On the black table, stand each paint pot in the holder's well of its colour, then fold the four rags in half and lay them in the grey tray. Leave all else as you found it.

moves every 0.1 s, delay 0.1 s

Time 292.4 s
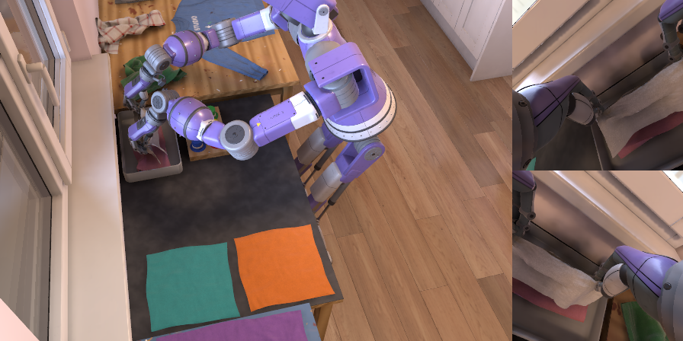C551 R398822582504600501402504479000t509546621i521553626m504567624r487555622e475784638 L408822538504600501598496521000t517447619i523443626m504449624r487451621e489771493

R510478502499500502500 L510479503500500502500
R512480502500500502500 L511480503499500502500
R514482503 L514482503e501493489
R518487504500500501500 L518488504e503495489
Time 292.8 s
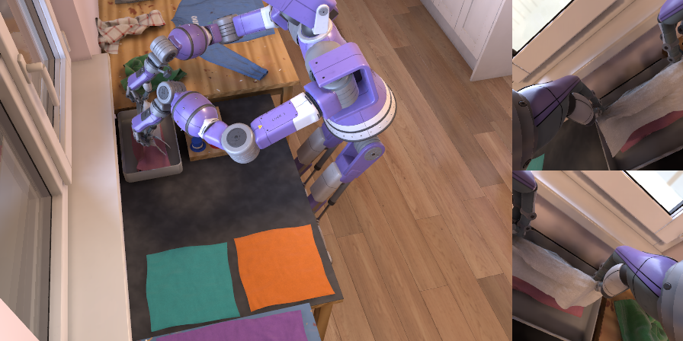C551 R403814583501600500402501479000t509546621i521553626m504567624r487555622e477783643 L412814539500600500598500521000t517447619i523443626m504449624r487451621e490769489

R521492505 L521492505500500500500
R523496505 L523496505
R523499506 L524499505
R523500505 L523500505
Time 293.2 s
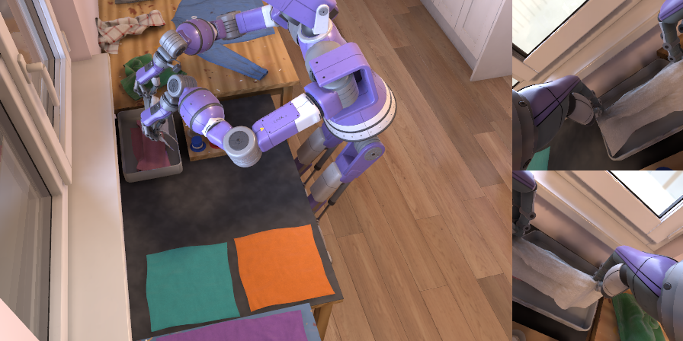C551 R411811585500600500402500479000t509546621i521553626m504567624r487555622e481783648 L421811541499600500598501521000t517447619i523443626m504449624r487451621e492770485

R522501505e509499515 L522501505
R521506505500500499500 L521506505500500499500
R518512504500500498500 L518512504
R512517503500500498500 L513518503501500498500
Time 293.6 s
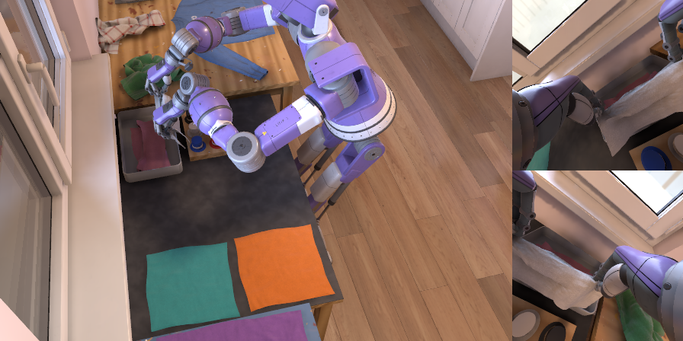C551 R419812587500600500402500479000t509546621i521553626m504567624r487555622e484783653 L429811542500600500598500521000t517447619i523443626m504449624r487451621e494772483

R507521502501500497500 L507522502501500497500e504507500
R501523500501500497500 L500523500501500496500
R495524498501500496500 L495522499
R489521497500500497500 L489521498500500497500
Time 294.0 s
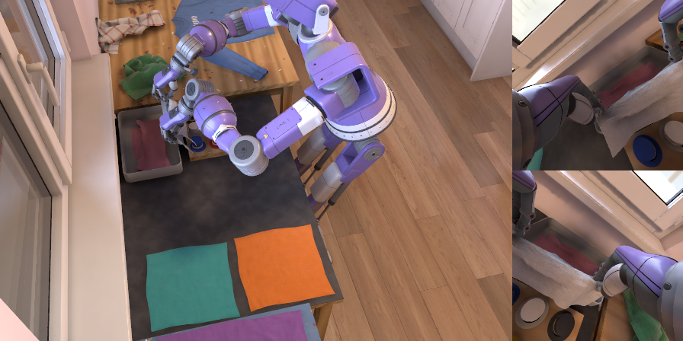C551 R423819588503600501402504479000t509546621i521553626m504567624r487555622e486785654 L432819543503600501598497521000t517447619i523443626m504449624r487451621e495775483

R485517496500500497500 L484518497500500497500
R482514496501500497500 L481515496501500497500
R480513496501500497500 L481513495501500497500
R479513496501500498500 L480512495501500497500
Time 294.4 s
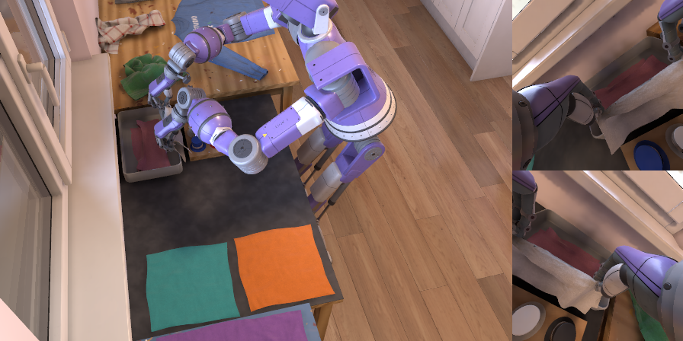C551 R416828586509600502403509479000t509546621i521553626m504567624r487555622e483788647 L426828542508600502597492521000t517447619i523443626m504449624r487451621e494777488

R479511496500500498500 L479511495501500498500
R479511495500500498500 L479510495501500498500
R479510495501500498500 L478510495500500498500
R479510495501500497500 L478509495500500498500
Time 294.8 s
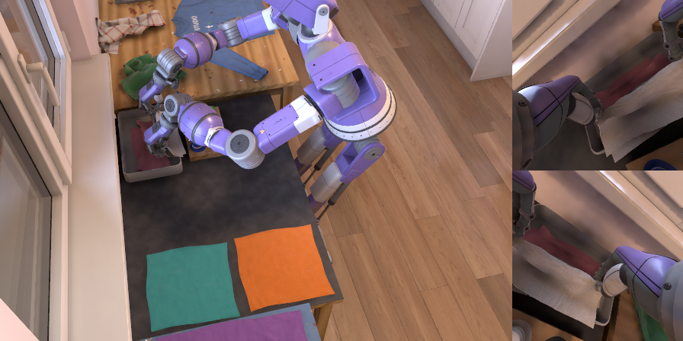C551 R408832584513599502403513479000t509546621i521553626m504567624r487555622e479788640 L418832540512599503597487521000t517447619i523443626m504449624r487451621e491776494

R479508495 L479508496501500498500
R482507496500500498500 L482507496501500498500
R486506497 L486506497500500498500
R490504498501500499500 L490504498500500499500
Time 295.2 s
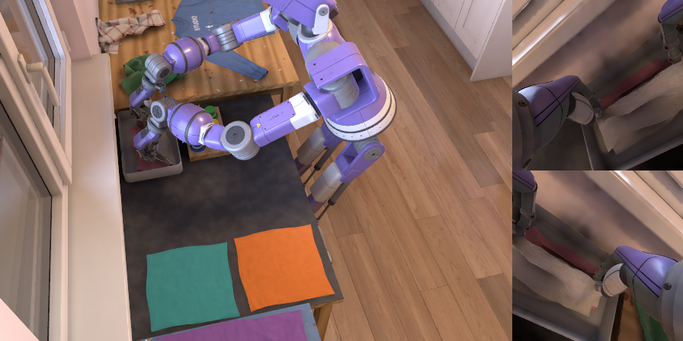C551 R400836583517599503404517479000t509546621i521553626m504567624r487555622e475786632 L410836538516599504596483521000t517447619i523443626m504449624r487451621e488775501

R494502499 L494502499
hold
hold
hold
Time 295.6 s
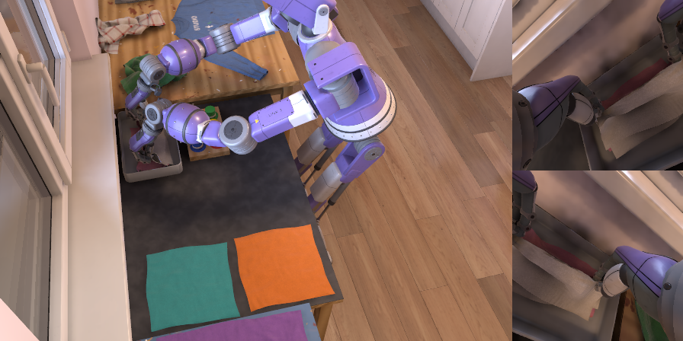C551 R398836582517598504404518479000t509546621i521553626m504567624r487555622e474785630 L408837538517599504596483521000t517447619i523443626m504449624r487451621e488774503

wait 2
R500501500t510530482i497476488m500491497r500502500 Lt502479487i497523489m500507496r500498501
Rt508509495i499493496m500497499r500509501 L500501500t500500499i498508496m500495500r499490501
R500502500t506483502i499513499m500504500r500515500 L500502500t498525505i499490499m500486500r499479501
R500502500t506474503i499519500m500507501r501512500 L500502500t498534506i500485499m500481501r500476501
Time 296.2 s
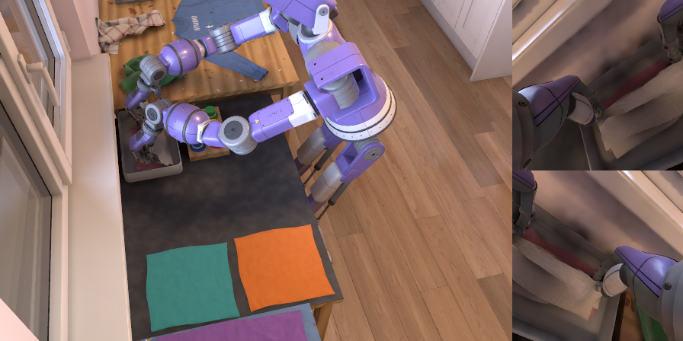C551 R398837582517598504404517479000t509546621i522554626m504567624r487558622e474785630 L408837538517599504596483521000t517447619i521442626m504449624r487448622e488775503

R500502500t505471503i499521499m500507501r501512499 L500502500t498532504i500484500m500481501r501485499
R500502500t501485501i500512500m500504501r500507500 Lt499515501m500488501
R499502500t500496500i500504500m500501500 L499501500t500504500
R498501500i500499500 L498501500m500499500r500499500
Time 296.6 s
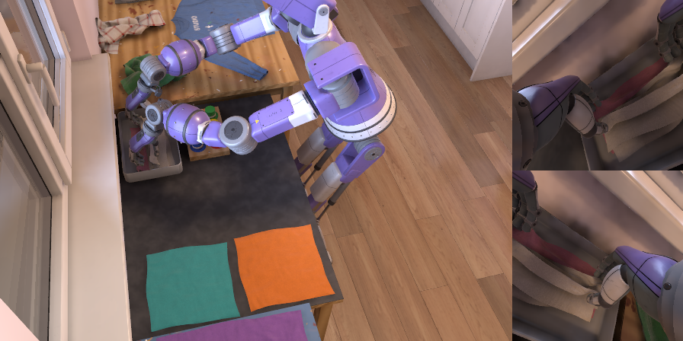C551 R398838582517598504404517479041t516518624i521575625m504575625r488574622e474786630 L408837538517599504596483521039t515481624i521426625m504427625r487426622e488775503

R497500499499500501500 L497501499500500501500
R496501499499500502500 L496501499500500502500
R496502499 L496502499499500502500
R496502499500500502500 L496502500
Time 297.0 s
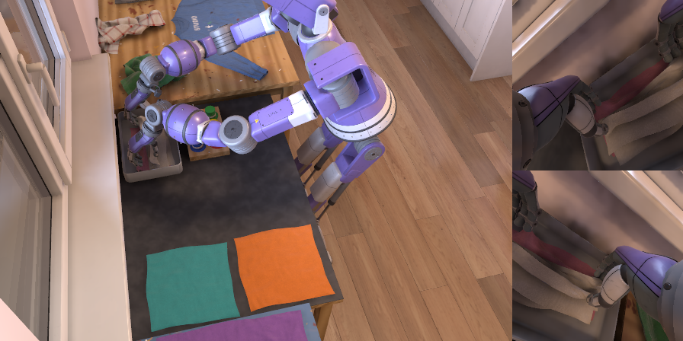C551 R397838582516599503404516479040t515519624i521574625m504574625r487575622e474786630 L406838538515599504597484521040t515481624i521426625m504426625r487425622e488775503

R496501499 L496502499500500502500
R496502499500500502500 L496501499500500502500
R496501498 L496502499
R496502498499500502500 L496501500499500502500
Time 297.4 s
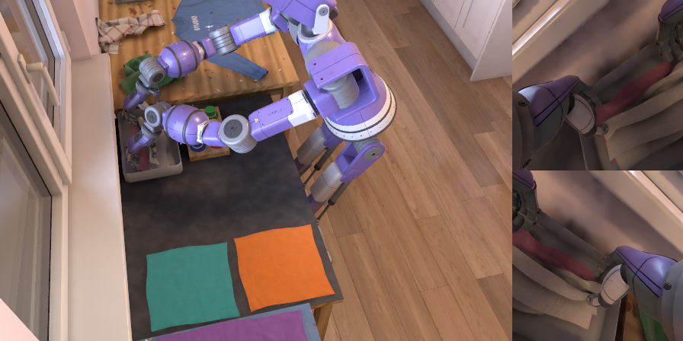C551 R395839582513599503403513479040t515519624i521574625m504574625r487575622e473786628 L404839537513599503597487521040t515481624i521426625m504426625r487425622e488775505

R496502499 L496501499
R496502500500500502500 L496502499500500502500
L496502499
R498500500 L498501499500500501500
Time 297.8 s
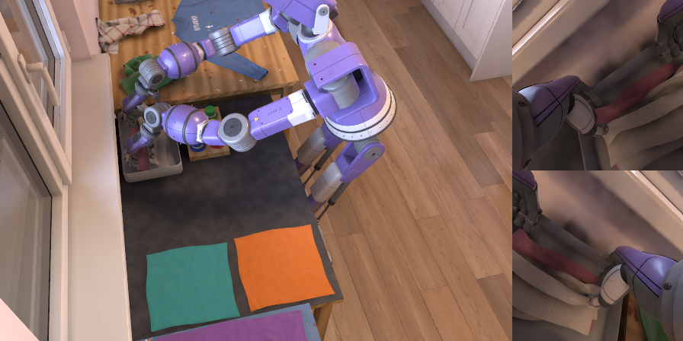C551 R393839581511599503403511479040t515519624i521574625m504574625r487575622e473786628 L403839537510599503597489521040t515481624i521426625m504426625r487425622e487775506

R498499500499500501500 L499498500499500501500e499496498
R498495500499500502500 L499495500499500502500
R499491500499500503500 L498490499499500503500
R499487500499500504500 L499487499499500504500
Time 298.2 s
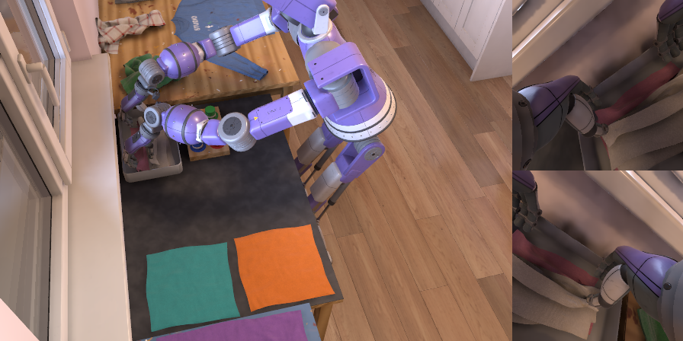C551 R392838581509600502403509479040t515519624i521574625m504574625r487575622e474786629 L402838537508600502597492521040t515481624i521426625m504426625r487425622e487774504

R501485500499500505500 L501485500499500505500
R503484500499500505500 L503485501499500505500
R504484501499500505500e503498514 L505484501499500504500
R505484501499500504500 L505484501499500504500
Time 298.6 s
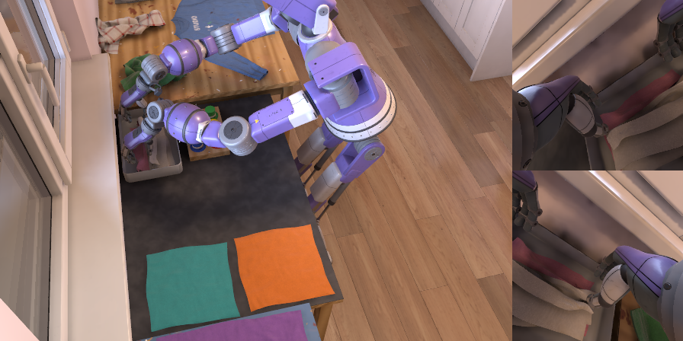C551 R392833581503600501402503479040t515519624i521574625m504574625r487575622e475786632 L402833537502600500598498521040t515481624i521426625m504426625r487425622e488774500

R506484502499500504500 L506484501499500504500
R507484501499500503500 L506485501500500504500
R506485502499500503500 L507485502500500503500
R506486501499500503500 L506486501499500503500
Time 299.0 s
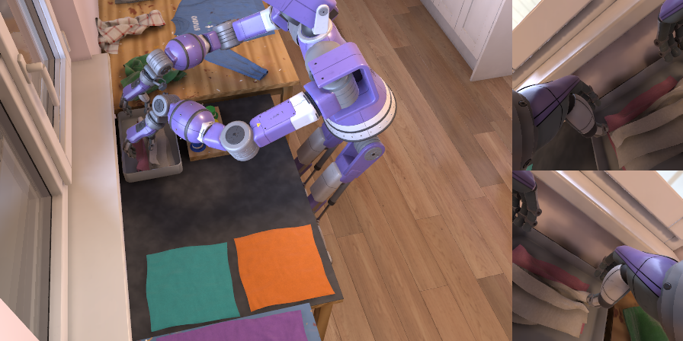C551 R394826581497600499402497479040t515519624i521574625m504574625r487575622e476786637 L404826537496600499598504521040t515481624i521426625m504426625r487425622e489773495

R504490501500500502500 L504490501
R503493500500500501500 L503493501500500501500
hold
hold
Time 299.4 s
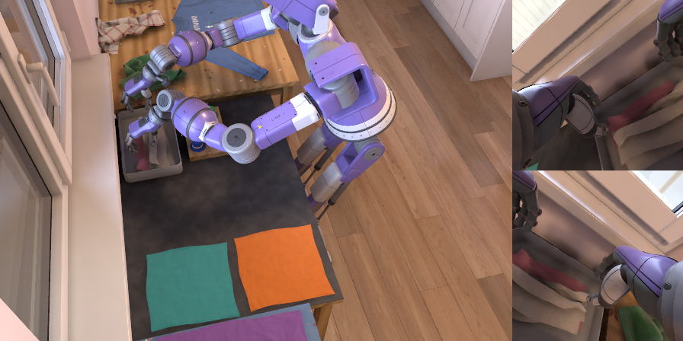C551 R396822582494600499402493479040t515519624i521574625m504574625r487575622e477785640 L406822538493600499597507521040t515481624i521426625m504426625r487425622e490772492

L500500500
hold
Rt500502500i500498500m500498500r500497500 Lt500497500i500502500m500502500r500503500
R500501500t500508500i500492500m500492500r500491500 L500501500t500492500i500507500m500508500r500509500
R501502500t499511500i500489500m500488500r500487500 L500502500t500488500i500511500m500511500r500512500
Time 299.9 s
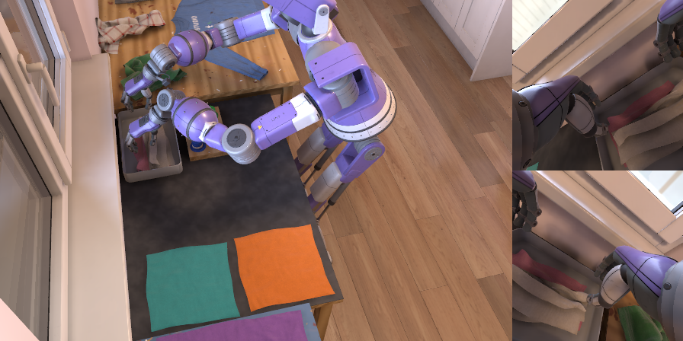C551 R396822582494600499402494479038t516520624i521573625m504573625r487573622e477785640 L406822538493600499597507521038t515479624i521427625m504427625r487427622e490772492

R502505500t499511500i500489500m500488500r500487500 L502505501t500489500i500511500m500511500r500512500
R503507500t500510500i500490500m500490500r500494500 L503507502500500499500t500490500i500511500m500510500r500506500
R504510501500500499500t500503500i500495500m500495500r500495500 L504510502t501492498i499504499m500502499r500503500e500501501
R504511501500500498500t500503500i500496500m500497500 L504512502500500498500t500501500i500501500m500501500r500503500
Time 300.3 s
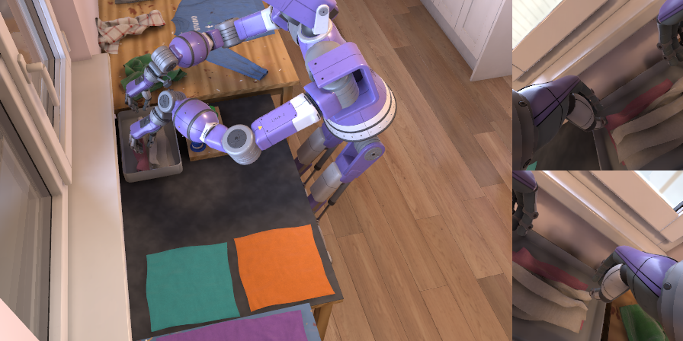C551 R397824582494600499402494479011t515533624i521559625m504559625r487560622e478786640 L407824538494600499598506521010t515466624i521440625m504441625r487440622e490773492

R504513500501500498500t500499500i500499500 L504513502t500499500i500501500
R505513499t501508498i500495499m500497499 L504514502500500498500t501486495i500509497m500505498
R505513500500500499500t500502500i500499500m500499500 L504513502500500498500t499500500i500501500m500501500
R505513500500500498500t500505499i500497499m500499499 L505513502t500497499i500501500m500501500
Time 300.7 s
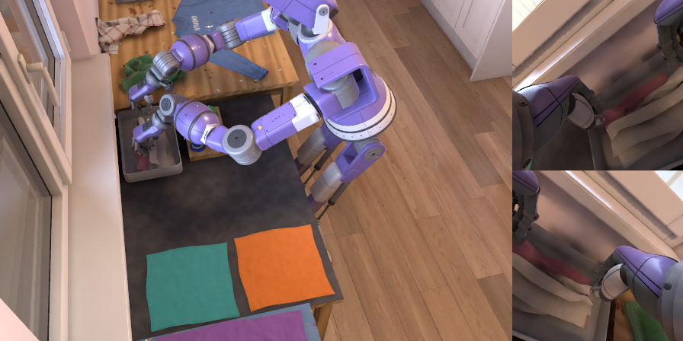C551 R399830582496600499402496479003t516538623i521555625m504556625r487557622e479788640 L409830539497600499598503521000t516458622i521445624m504443624r487442622e491775494

R504513500t501511496i500494497m500497498 L505514503501500499500t502486494i499508497m500504499
R504514500500499498500t500499501i500502501m500501501 L504514502501500498500t500503501i500499500m500499500
R503514500m500502501 L503513501t501493497i500505498m500503499
R503515500500500499500 L502514501t499508504i500498502m500499502
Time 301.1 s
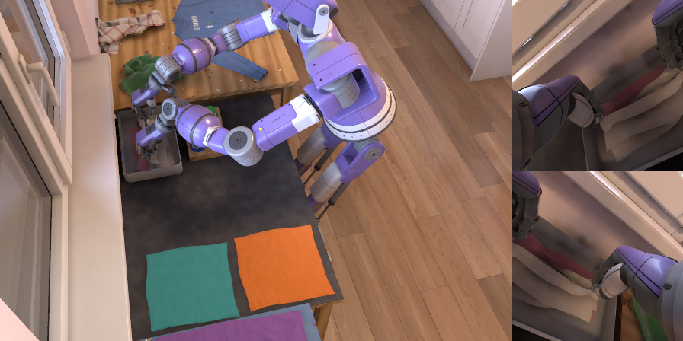C551 R401834582499600499402499478000t515540623i521555625m504556625r487557622e480789639 L410834540499600500598501521000t516457622i521445624m504443624r487442622e492777494

R502514499i500501500 L502515501500500499500t500498500i500501500m500501500
R500514500501500499500 L501514501t500503501i500499500m500499500
R498514500 L500513500t500504501i500498500m500499500
R498513500500500500500 L500513500i500498501m500499501
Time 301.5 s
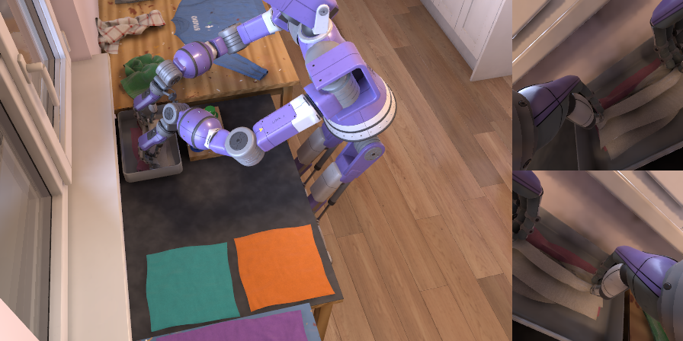C551 R401840582500600500402500478005t515537625i521557625m504557625r487557622e481791638 L411840540500600500598500521000t515459623i521445624m504444624r487443622e492780496

R499511500 L499512500
R499509499 L499509500
R499507500 L499506500
R499504500 L500504500
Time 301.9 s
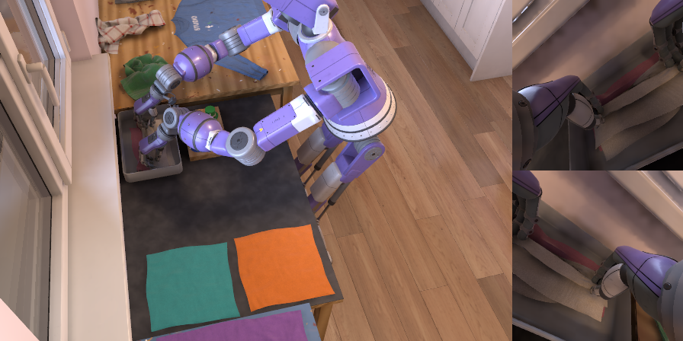C551 R401845582500600500402500478005t515537625i521557625m504557625r487557622e482792637 L411845540500600500598500521005t515463624i521443625m504443625r487443622e493781498

R500502500
R500501500m500500501
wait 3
R500501500 L500501500
Rm500501500 L500502500
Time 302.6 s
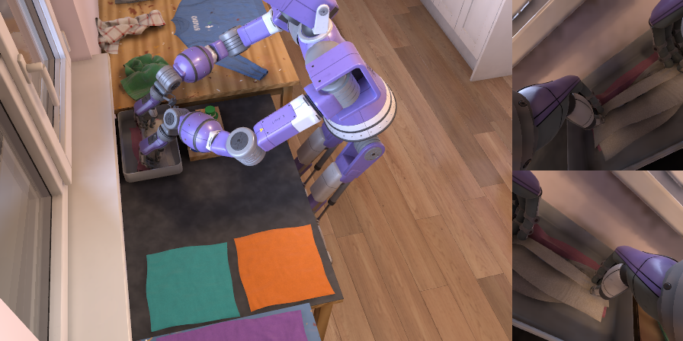C551 R401845582500600500402500478005t515536625i521557625m504556625r487557622e482793636 L411845540500600500598500521005t515463624i521443625m504443625r487442622e493782498

hold
R500501500 L500502500
R500502500 L500502500
hold
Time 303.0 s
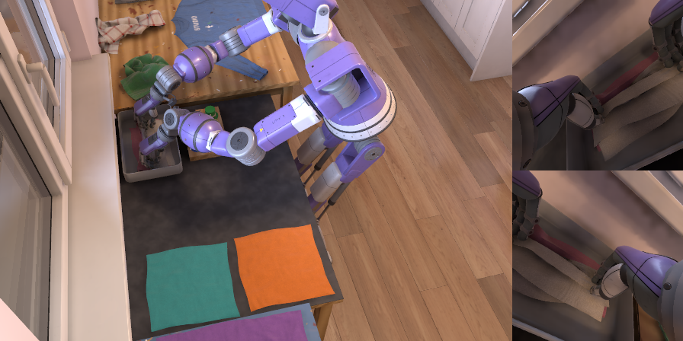C551 R401846582500600500402500478005t515536625i521557625m504557625r487557622e482793636 L411846540500600500598500521005t515463624i521443625m504443625r487442622e493782499

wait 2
R499501500 L499502499m500499501
R497501500 L497502499
R495501499t500501499m500502501 L495501499
R495501499 L495501498
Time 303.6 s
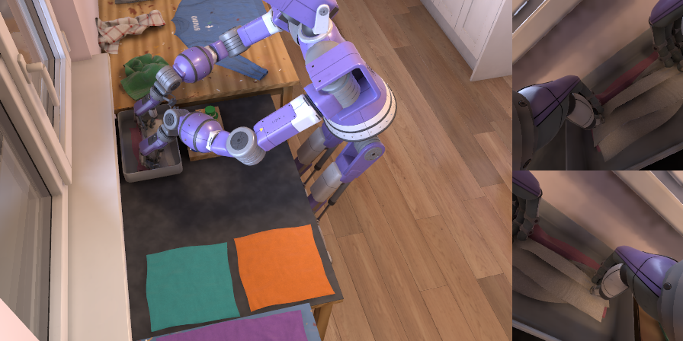C551 R400846582500600500402500478005t515536625i521557625m504556625r487557622e481793635 L410846540500600500598500521005t515463624i521444625m504444625r487443622e493782499

R495501498 L494501498
R495501498 L494501499r500500499
R495501499t499501500 L495501499i500499501
R494501499 L495501499m500497502
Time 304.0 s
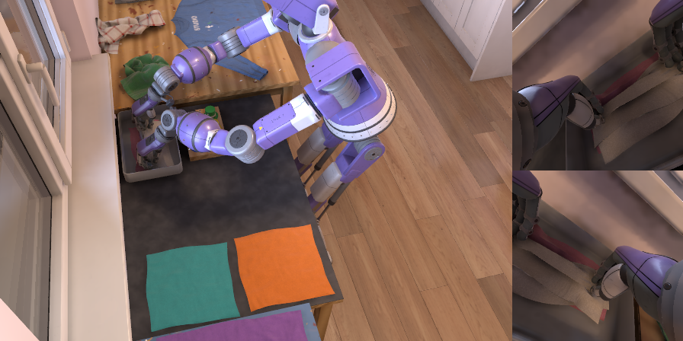C551 R398846581500600500402500478006t515537624i521557625m504557625r487557622e480792634 L408846540500600500598500521004t515463624i521444625m504444625r487443621e492781501

R494501499 L494500498i500498501
R495501499 L494501498r500500501
R495501499 L494501499i500498500m500497501
R495501499m499500501 L495501499
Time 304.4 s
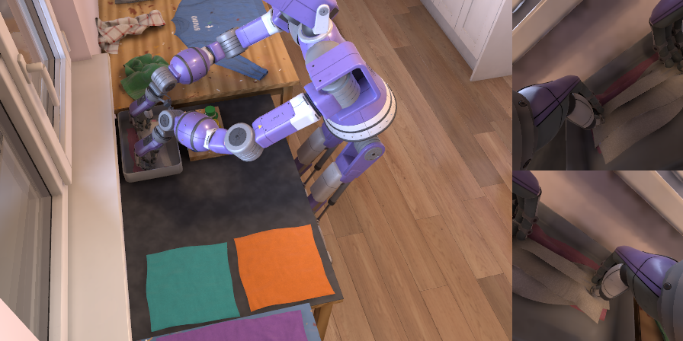C551 R396846581500600500402500478005t515537624i521557625m504558625r487557622e479792632 L406846539500600500598500521005t515463624i521443626m504444625r487442621e491781502

R496501499 L495501499
Lm499497501
Rm500501500
Rt500501500 Lm499497501
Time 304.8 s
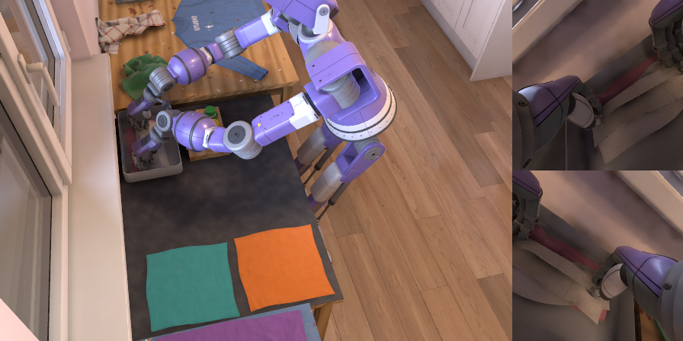C551 R395846580500600500402500478005t515537624i521557625m503557625r487557622e479791631 L405846539500600500598500521006t515463624i521442625m504443625r487443622e491780503

hold
R500501501m501501500 L501501500
R502501501t501501500 L503501500
R504501501 L504501500i501500500m500498501
R505502501 L504502501
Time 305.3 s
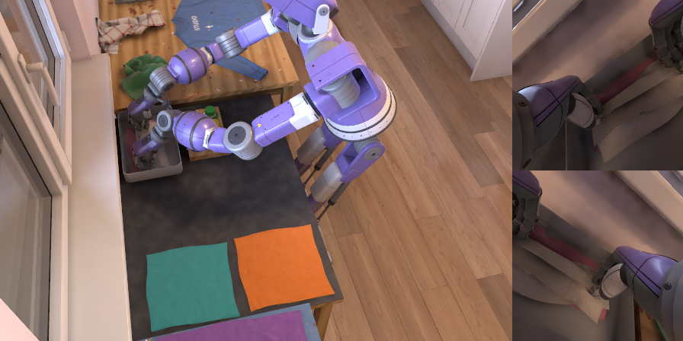C551 R396846581499600500402499478005t515537624i521557625m504558625r487557622e479792632 L406846539500600500598500521007t515463624i521442626m503442626r487442622e491781502

R505502501 L505502501i500501500
R505501501t500499500m500499500 L505501501m500500501r501500499
R505501501 L505501501
R505502501 L505502501
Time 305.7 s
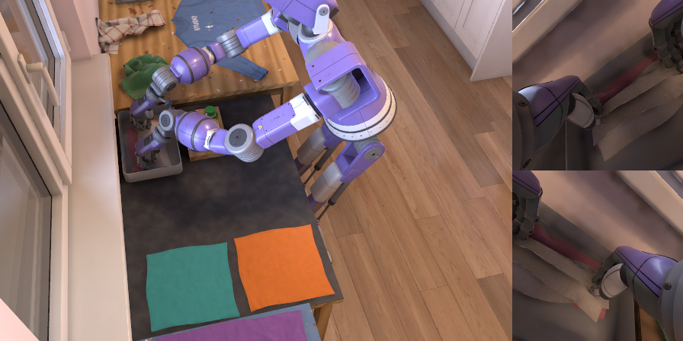C551 R398846581499600500402499478005t516537624i521557625m504558625r487557622e480792634 L408846539500600500598500521006t515463624i521443626m504442626r488442621e492782501

R505501501m499499500 L505502501m501500500
R505501502t499499500 L505502501
R505502502 L506502501r499500500
R505502501m500499500 L506501502r499500501
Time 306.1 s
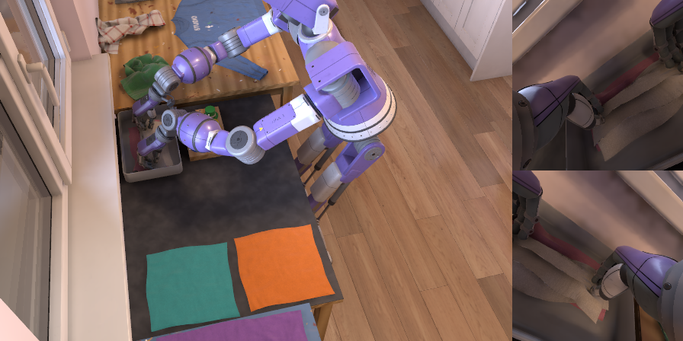C551 R399846581499600500402499478005t515537624i521557625m504557625r487557622e481793635 L409846540499600500598501521006t515463624i521443626m505442626r488442621e493782500

R505501501 L505502501
R505501501t500500501 L505502501m499500500
R504502501 Lm499501500
L502501500
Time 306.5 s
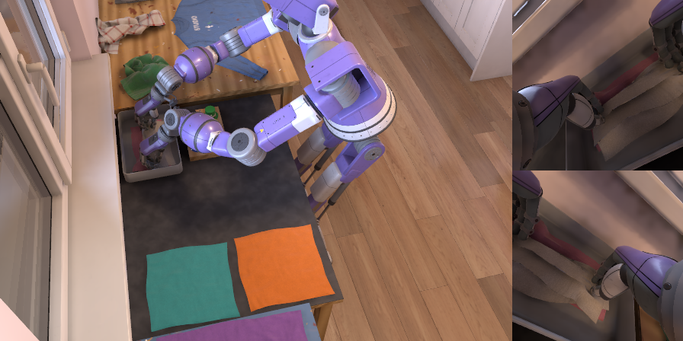C551 R401846582499600500402499478005t515536625i521557625m504557625r487557622e482793636 L411846540500600500598501521006t515463624i521443626m504442625r487443622e494783498

L501501500
hold
Rm501500500
R500501500t500495499i500505500m501504500r500505500 Lt500506500i500494500m500495500r500493500
R500500500t500488499i500512500m501511500r500509499 Lt500511500i500489500m500487500r501488499
R500499500t500483498i500516499m500516500r500509499 L500499500t500515500i500485500m500481499r501480499
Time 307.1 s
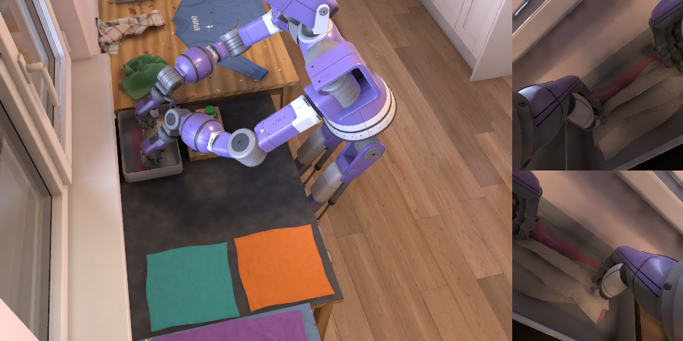C551 R402846582500600500402500479013t515533624i521561625m505561625r487562622e483794637 L412846540500600500598500521015t515468624i521438625m504438625r488437621e494783498

R500497500t500484499i500515499m500515500r500509500 L500497500i500486500m500481499r501482499
R500495500t500494500i500508500m500511500 L500495500t500507500i500489499m501486499r500487499
R500493500t500501501i500499501m500502500 L500493500i500497500m500498501r500497500
R500492500t500504501i500495501m499496500 L500492500t500501500i500501500m500505501r499505501
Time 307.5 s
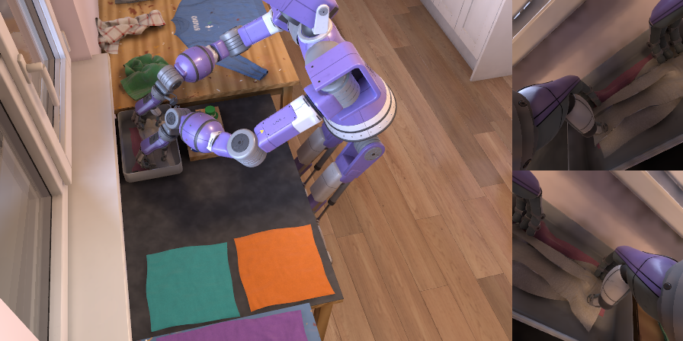C551 R402845582500600500402500478041t515519624i521575625m505576625r487570622e483793637 L412845540500600500598500521042t515479624i521424625m504420624r488419620e494783498

R500492500m499494500 L500492500i500503500m500507501r499507501
R500492500500500499500t500502500 L499492499i500502500
R500491500 L499492499m500502500
R500491500 L499492499
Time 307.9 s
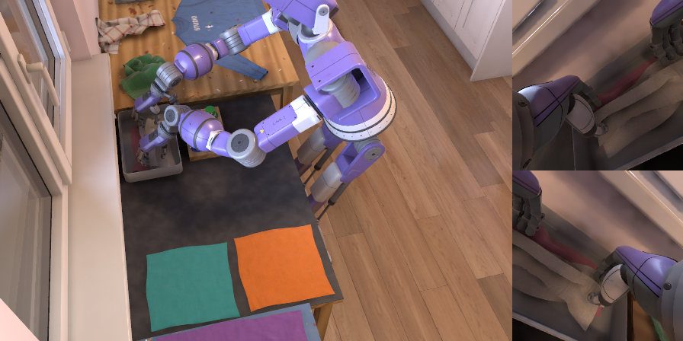C551 R402841582500600500402500479032t515523624i521570626m504570625r487570622e482792638 L412841540500600500598500521038t515480624i521427625m504427625r487426621e493781496

R500492501 L498492499
R499492501 L498492498
R499493501 L498493498
R500494500 L498494498
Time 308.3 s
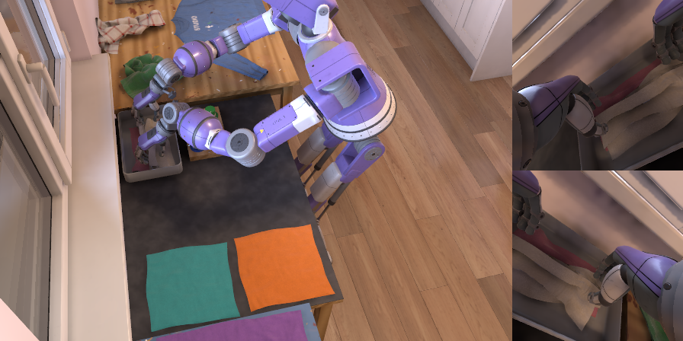C551 R402838582500600500402500478032t515523624i521570626m504570625r487570622e481791638 L411838539500600500598500521038t515480624i521427625m504427625r487426621e493780495

R500495500 L498494499
R500496500 L499495499
R500497501
L500499500
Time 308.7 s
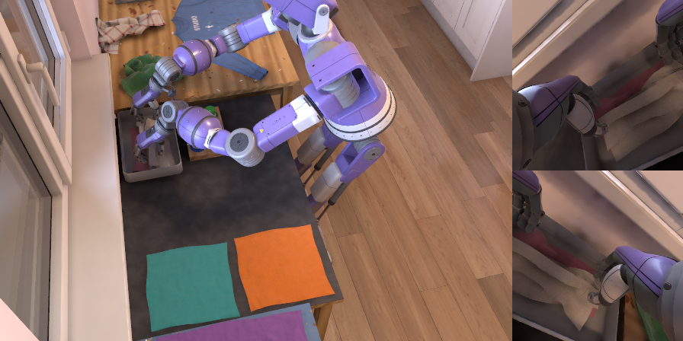C551 R402836582500600500402500479032t515523624i521570626m504570625r487570622e481791639 L410836539500600500598500521038t515480624i521427625m504427625r487426621e493779495

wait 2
R500501499t500499500i500502500m500502500r500502500
R500501498 L500501500500501499500
R499502497500499501500i500501500r500501500 L499502499
R499504496 L499503498500501500500
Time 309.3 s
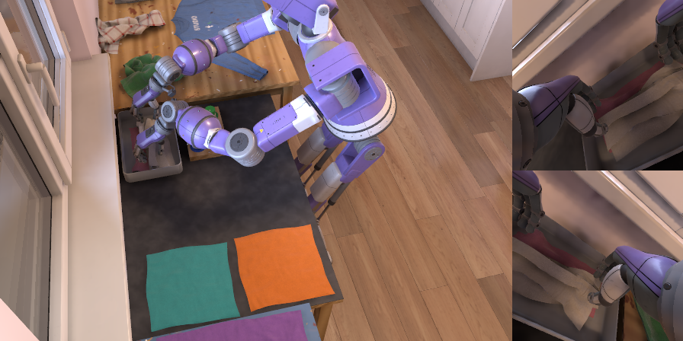C551 R402836582500600500402500479034t515523624i521571626m504571625r487572622e481791639 L411836539500600500598500521038t515480624i521427625m504427625r487426621e492779495

R500506494500498501500 L499504498500502500500
R500506492500497502500 L499505498500502499500
R500507492500497502500 L499507498501503499500
R499508493499498502500 L499508498501503499500
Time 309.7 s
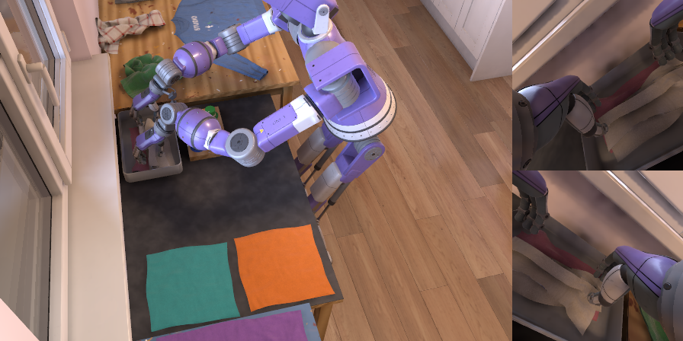C551 R401838579498600500403498475034t515522624i521571626m504572625r487572622e481792637 L410838538501600500598499518038t515480624i521427625m504427625r487426621e493780495

R499509494499498501500 L499509497500503499500
R500509495500498501500 L499509498
R500510497 L500510499500501500500
R500510498 L500511499
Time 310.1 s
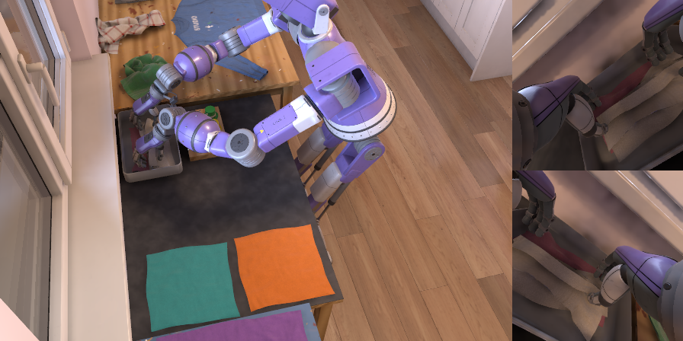C551 R401842577497600499404496473034t515522624i521571626m504572625r487572622e482793635 L410841537502600500599498515038t515480624i521427625m504427625r487426621e493781496

R500508499 L500509499
R500507500 L500507500
R500505500 L500505500
R500503500
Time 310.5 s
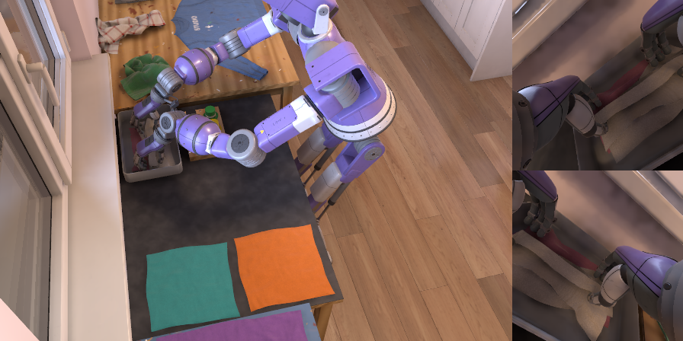C551 R401845577496600499404496473034t515522624i521571626m504572625r487572622e482794634 L410844537502600500599498514038t515480624i521427625m504427625r487426621e494782496

L500501500
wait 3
R500501500 L500501500
hold
R500502500 L500502500
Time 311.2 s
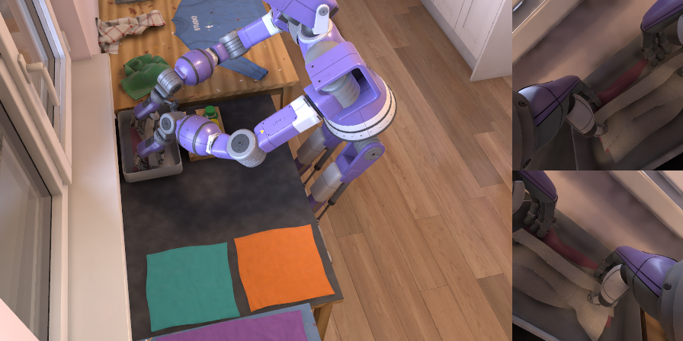C551 R401845577496600499404496473034t515522624i521571626m504572625r487572622e482794634 L410845537502600500599498514038t515480624i521427625m504427625r487426621e494782497

hold
hold
R500501500 L500501500
hold
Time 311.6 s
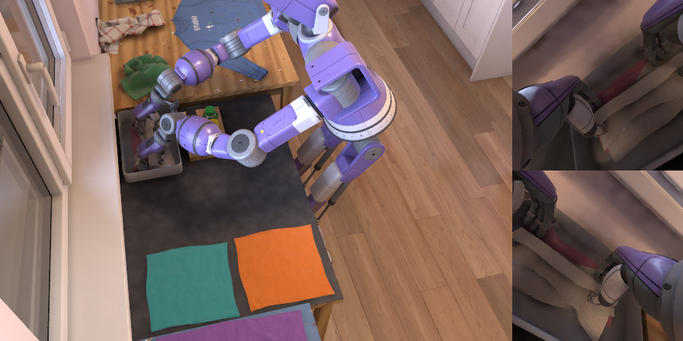C551 R401846577496600499404496473034t515522624i521571626m504572625r487572622e482794634 L410846537502600500599498514038t515480624i521427625m504427625r487426621e494782497

R500501500 L500501500
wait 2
Rt500505500i500494500m500496500r500495500 L500501500t500496500i500504500m500505500r500504500
hold
Rt500505500i500494500m500496500r500495500 Lt500496500i500504500m500505500r500504500
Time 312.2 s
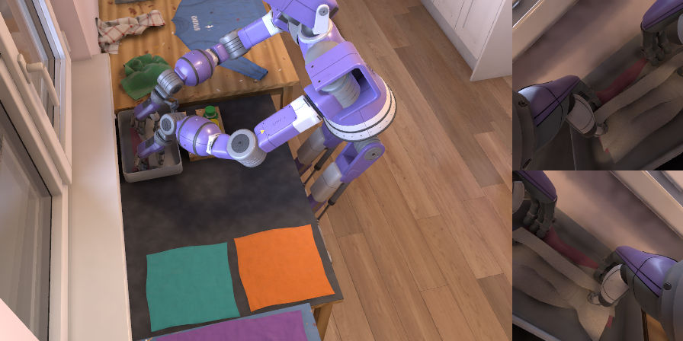C551 R401846577496600499404496473032t515523624i521570626m504571625r487571622e482794634 L410846537502600500599498514036t515479624i521428625m504428625r487427621e494782497

Rt500504500i500494500m500496500r500495500 Lt500496500i500504500m500505500r500504500
Rt500504500i500494500m500496500r500495500 Lt500496500i500504500m500505500r500504500
Rt500504500i500494500m500496501r500495500 Lt500496500i500504500m500505500r500504500
Rt500504500i500494500m500496501r500495500 Lt500495500i500504500m500505500r500504500
